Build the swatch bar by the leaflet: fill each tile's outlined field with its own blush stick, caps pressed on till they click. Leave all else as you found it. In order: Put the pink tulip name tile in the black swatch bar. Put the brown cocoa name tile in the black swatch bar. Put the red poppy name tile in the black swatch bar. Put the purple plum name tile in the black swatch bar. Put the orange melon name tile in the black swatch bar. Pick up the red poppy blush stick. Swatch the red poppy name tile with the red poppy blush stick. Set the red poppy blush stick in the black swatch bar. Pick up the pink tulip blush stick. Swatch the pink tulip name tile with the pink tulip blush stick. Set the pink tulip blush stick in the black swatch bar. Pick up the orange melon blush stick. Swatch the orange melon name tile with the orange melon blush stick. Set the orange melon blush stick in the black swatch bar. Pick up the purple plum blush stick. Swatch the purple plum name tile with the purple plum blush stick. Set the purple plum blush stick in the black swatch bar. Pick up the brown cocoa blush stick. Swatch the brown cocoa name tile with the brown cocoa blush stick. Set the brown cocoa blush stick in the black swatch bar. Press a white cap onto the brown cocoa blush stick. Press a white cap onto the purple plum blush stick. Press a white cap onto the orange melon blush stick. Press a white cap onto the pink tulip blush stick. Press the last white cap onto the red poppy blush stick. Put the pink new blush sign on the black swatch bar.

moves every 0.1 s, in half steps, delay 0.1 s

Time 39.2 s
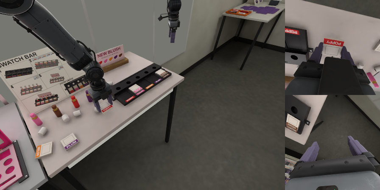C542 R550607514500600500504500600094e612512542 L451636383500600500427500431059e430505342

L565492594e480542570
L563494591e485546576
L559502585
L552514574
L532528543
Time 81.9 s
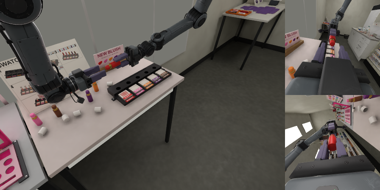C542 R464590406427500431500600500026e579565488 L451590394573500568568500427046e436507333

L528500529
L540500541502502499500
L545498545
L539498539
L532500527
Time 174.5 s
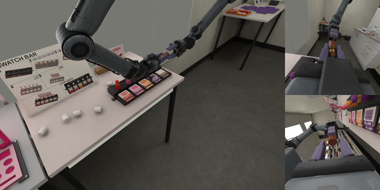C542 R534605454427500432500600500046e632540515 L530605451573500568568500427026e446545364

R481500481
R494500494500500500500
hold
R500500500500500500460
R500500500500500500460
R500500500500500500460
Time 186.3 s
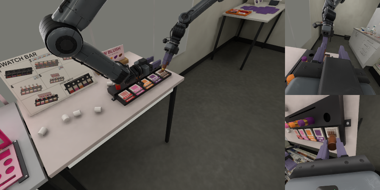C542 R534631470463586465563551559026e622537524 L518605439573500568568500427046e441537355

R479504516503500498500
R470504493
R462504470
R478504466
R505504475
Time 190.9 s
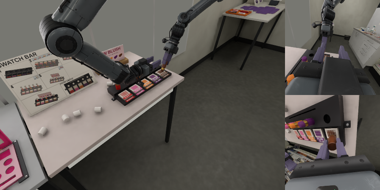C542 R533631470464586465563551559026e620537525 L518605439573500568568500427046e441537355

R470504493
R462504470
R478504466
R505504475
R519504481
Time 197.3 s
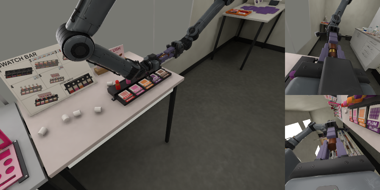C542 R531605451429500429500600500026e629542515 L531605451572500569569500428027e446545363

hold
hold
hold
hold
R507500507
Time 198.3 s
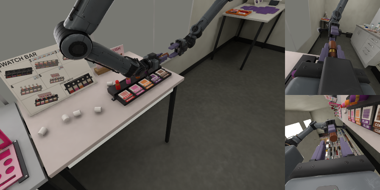C542 R542605462429500429500600500046e634535519 L530607454572513568569500428026e443543365

R523500525 L485528536459500540500
R509500511 L483532537455500545500e471480552
L483532537454500546500e475484573
L479530535452500547500
L477528534452500547500
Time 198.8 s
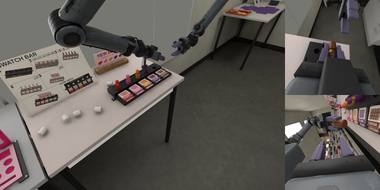C542 R545605465429500429500600500046e636533519 L526616464554567551569499428026e437538381

L477528534455500548500
L476526537455500548500
L475524535452500547500e557492670
L476528532454500546500
L477534531457500544500
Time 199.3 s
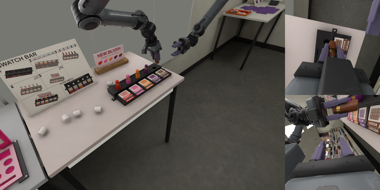C542 R545605466429499429500600500046e636533519 L519623473516598515569500428026e449537420

L484538520467500533500
L494540509482498516500
L499534498
L501516497498500501500
hold
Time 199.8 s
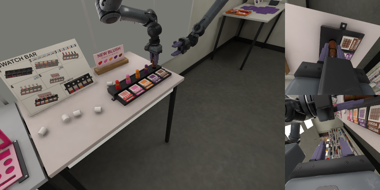C542 R545605465429500429500600499046e636533519 L517632476500600500569500428026e462538433

hold
hold
L502506499
L503512501
L502520499
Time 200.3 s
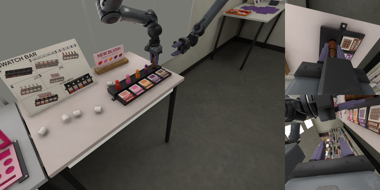C542 R545605465429500429500600500046e636533519 L517634476500600499569500428026e463538433

L500526500
L500528500
L500526500
L500514500502500499500
L500504500
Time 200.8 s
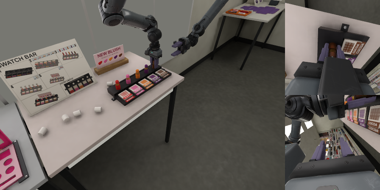C542 R545605465429500429500600500046e636533519 L517639476500600500569500428026e465540432

hold
hold
L500502500500500500519
hold
hold
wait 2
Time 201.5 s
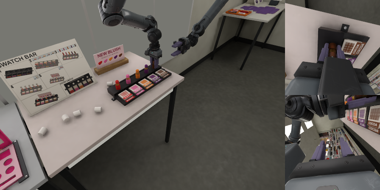C542 R545605465429500429500600500046e636533519 L517639476500600500569500428041e465540432

hold
hold
hold
R499496510502498496490 L500478500
R497490521506494491500 L499452498500500500503
R497484535509492487500 L492426495502498499500e468470506
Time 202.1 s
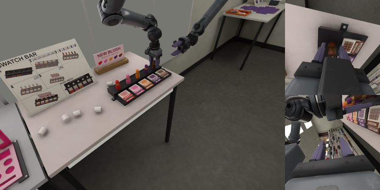C542 R545604468431503428503600502046e636530521 L517634476501600500569500428045e463539432

R496480545511490484500 L482414483502492499500e451458501
R494476554515486479500 L458428456505482497500e429470463
R492474562515484476500 L434452431508474495500e410484415
R490474563517482475500 L420468416509470492500e408486386
R488474567520482473500 L419476414509466492500e413482368
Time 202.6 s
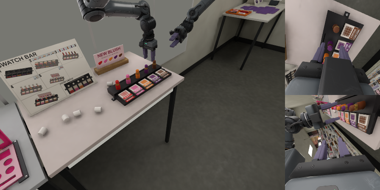C542 R544598483444527422523596517036e635518530 L503617462504600507581501442048e442531417

R482478568522480472500 L418482412510466494500e425476353
R477484567524480470500 L417484411511466495500e440466339
R467492564527478471500 L415486412511466495500e453454330
R465496560529478472500 L416490414513468494500e473444325
R460500556530478473500 L413492413514468496500e496436322
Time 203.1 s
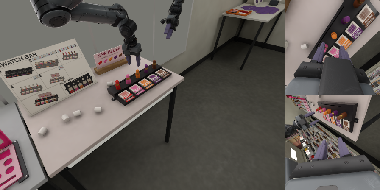C542 R537594502471558424542579545036e621513539 L480613438505598520596501471048e426520372

R457506551530478473500 L415494412513466499500e513428335
R451508546532478472500e381488526 L415498412514466500500e526422355
R444510543533478474500e369474522 L413500413514466500500
R439512539534478476500e361462513 L411500412514466500500
R436512534535478477500e356454502 L412502411514466500500
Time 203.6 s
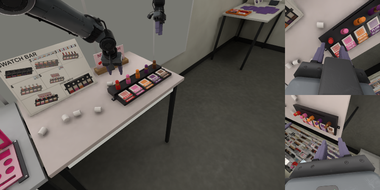C542 R523596515502582443546549574036e588508546 L455612414497595533600502504048e433499334

R432514527535478480500e354450487 L413508413514466500500
R429514522536480482500e350454470 L413514413513468501500
R425514517534480483500e356458450 L413520413512468504500
R429514512532482487500e364464440 L413526413512466504500
R439514508529484489500e389474434 L416532414513468506500
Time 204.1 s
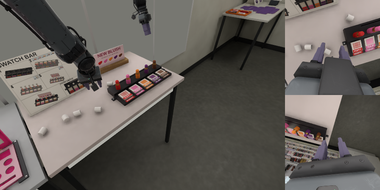C542 R504599521526593474536515592036e549496537 L430616390483590541593501536048e440488323

R449510506522486490500e411492436 L417538415513468506500
R462508503517490494500 L418542417510468505500
R473504503512494497500 L419544419509470506500
R488502503 L423548428510472508500
L431552444509474506500
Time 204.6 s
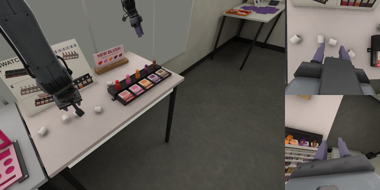C542 R495601523532594490529500596036e534495525 L407628367466584543579501561048e438495326

L449548476507484503500
L469540501
L487524509498498501500
L498508504498498501500
hold
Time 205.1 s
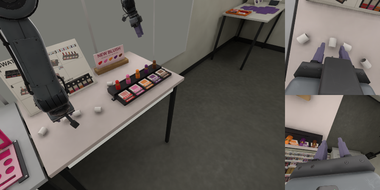C542 R495601523532594490529500596036e534495525 L399636365462582543574500567048e437505331

hold
L491520513
L481540522500498500500
R501500502502500499500 L481546526
R500500500 L482540521
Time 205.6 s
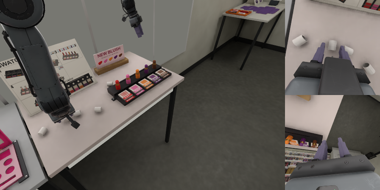C542 R495601523533594490529500596036e534495525 L396643369461582543574500567048e436512336

L490524511
hold
L499500498
L499500498500498500460
L500500500500498500460
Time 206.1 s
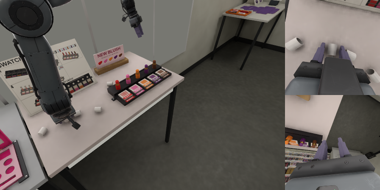C542 R495601523533594491529500596036e534495525 L395647370461582542573500568048e437516338

L501500502500500500460
hold
L500498500500500500463
L500500500
hold
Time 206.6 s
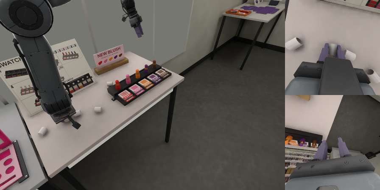C542 R495601523533594491529500596036e534495525 L395647370461582542573500568027e437515338

hold
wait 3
L501478502499502498500
L505454508497508499500
L515440531490526499500
L529440557485546498500
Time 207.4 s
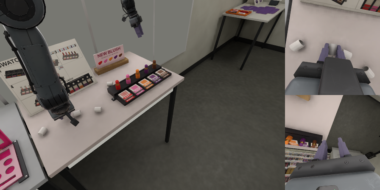C542 R495601523533594490529500596036e534495525 L398636375467584542582503557027e436506334

L539446575482560497500
L545454581479566497500
L545458581477568498500
L545458581477568498500
L544460576477568498500
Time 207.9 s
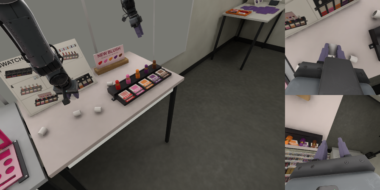C542 R495601523533594491529500596036e534495525 L410623397494593536600508497027e434496332

L546462575478568502500e477500534
L547466574480568506500
L548472571481568507500
L550478568483568511500
L550480568485568514500
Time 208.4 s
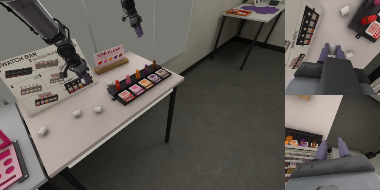C542 R495601523533594491529500596036e534495525 L422616414504598521580509440027e427498344

L553484564487568518500
L553488564491566520500e476514570
L555494560492566521500
L554496558495566522500
L556498557498564523500
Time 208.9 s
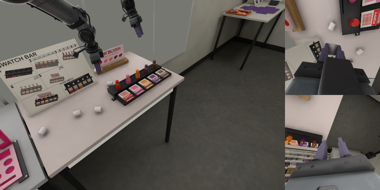C542 R495601523533594491529500596036e534495525 L437613431495599512524513404027e422503362

L557500559499564524500
L558500558499566524500e494518580
L558500558501566523500
L560500557502566522500
L566500555504566521500
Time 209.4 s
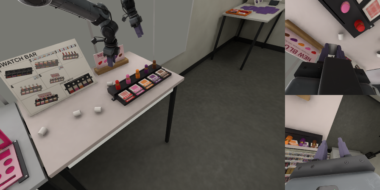C542 R495601523533594491529500596036e534495525 L456613449482596522452511413027e421509383

L571500555507566519500
L571502552511566517500e507506548
L575504550514566515500
L579502549516568511500
L584502546518568510500e509518513
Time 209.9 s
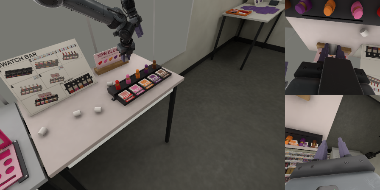C542 R495601523533594491529500596036e534495525 L475614461487590541411508455027e424512397

L586502542520566506500e512534492
L590504537523566502500e516544480
L590504537524568501500e518546484
L590504537524568501500e516534506
L591504534523566499500e517528520
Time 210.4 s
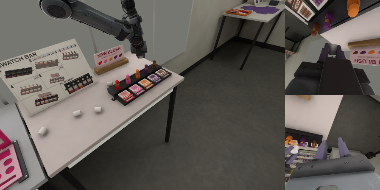C542 R495601523533594490529500596036e534496525 L500615472517580558402506520027e428522397

L588508529523564499500e521528525
L580516525521558499500
L552528514513538499500
L521536508506516498500
L506524501502506499500
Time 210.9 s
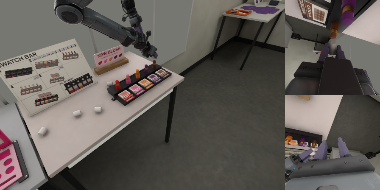C542 R495601523533594491529500596036e534495525 L517621477542571557419500559027e434529404

hold
hold
hold
L500502500
L501504502
L503514501502500499500
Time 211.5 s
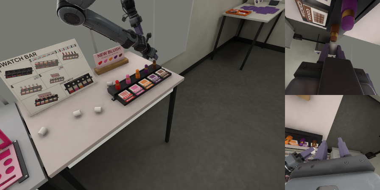C542 R495601523533594491529500596036e534495525 L518622477542571557420500560027e435529405

L502524499
L501522502
L502514503
L502512503
L500510500
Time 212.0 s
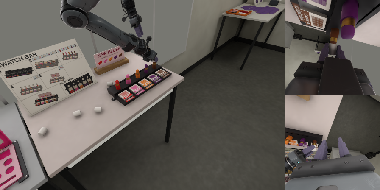C542 R495601523533594491529500596036e534495525 L518627478543570557420500560027e437532405

L498506497
L494502494e500508481
L494502494508500495500e502518463
L498502497516500488500e507522462
L500504500517500486500
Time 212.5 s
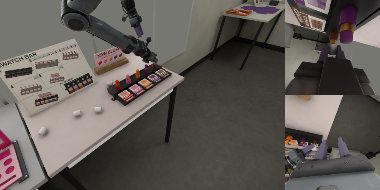C542 R495601523533594490529500596036e534495525 L517628477545566560420500560027e438536399

L501504502517500489500
L500502500512500492500
hold
hold
hold
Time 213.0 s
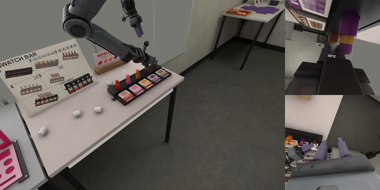C542 R495601523533594490529500596036e534495525 L517629477550556566420500560027e439538396

L500504500
L500506500500500500510
L501504502500500500505
hold
hold
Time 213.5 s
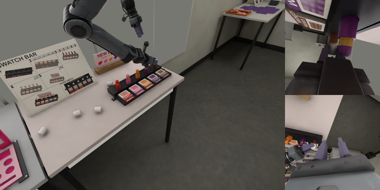C542 R495601523533594491529500596036e534495525 L517630477550557566420500560027e439539396

hold
hold
L500500500500500500468
hold
hold
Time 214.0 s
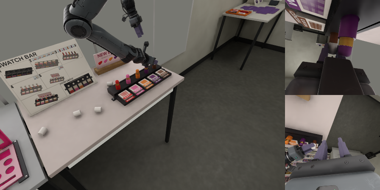C542 R495601523533594491529500596036e534495525 L517630477550557566420500560027e439539396

hold
L500502500
L500506500
L503510501498500501500
L503514501497500502500
L503518501
hold
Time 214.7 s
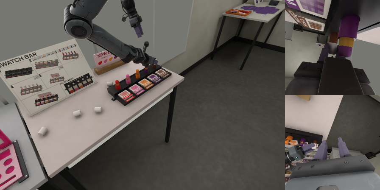C542 R495601523533594491529500596036e534495525 L518630477550557566420501560027e440539397

hold
L500510500
L499502498498500501500
L499494498
L501488497
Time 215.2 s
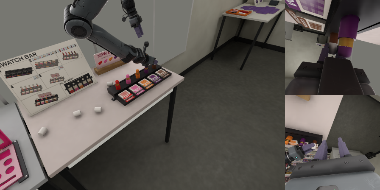C542 R495601523533594491529500596036e534496525 L518630477550557566420501560027e439539396

L500490500
hold
L500498500
hold
hold
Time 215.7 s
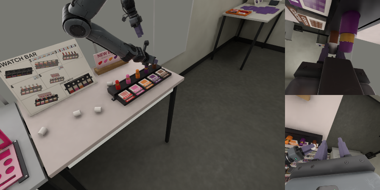C542 R495601523533594491529500596036e534495525 L518628477549557565420501560027e439538396

L500506500
L500512500502500499510
L500508500502500499505
hold
hold
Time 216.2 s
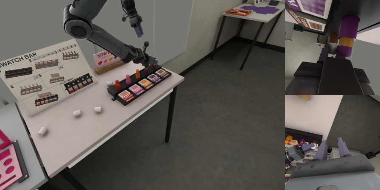C542 R495601523533594490529500596036e534495525 L518630477550556566420501560027e439539396

hold
hold
L500500500500498500468
hold
hold
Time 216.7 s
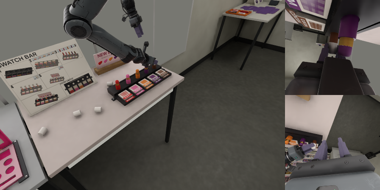C542 R495601523533594491529500596036e534495525 L518630477549556566419501559027e440539396

hold
L500502500
L500506500498502501500
L501512502
L502516503497500502500
L503520501
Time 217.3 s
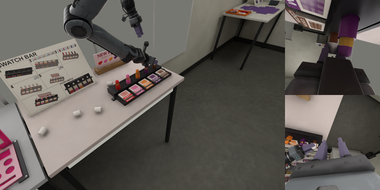C542 R495601523533594490529500596036e534495525 L518630477550557566420501560027e440539397

L503522501
L503520501
L502514499
L500504496498500501500
L498496497
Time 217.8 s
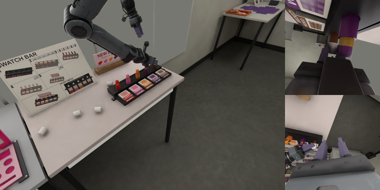C542 R495601523533594491529500596036e534496525 L518630477550557566420501560027e440539396

L499490498
L500490500500500500500
L499496498
hold
hold
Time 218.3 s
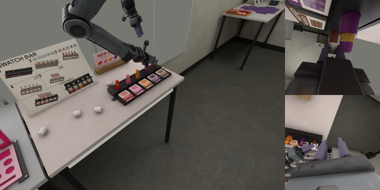C542 R495601523533594491529500596036e534495525 L518628477550557566420501560027e439538396

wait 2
L500508500
L500514500
L500510500
hold
L499504498
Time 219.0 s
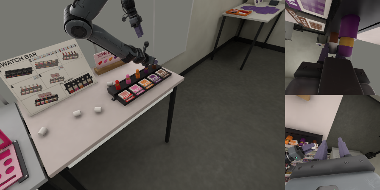C542 R495601523533594491529500596036e534495525 L518630477550556566420501560027e440539396

hold
L499504498498500501517
hold
hold
hold
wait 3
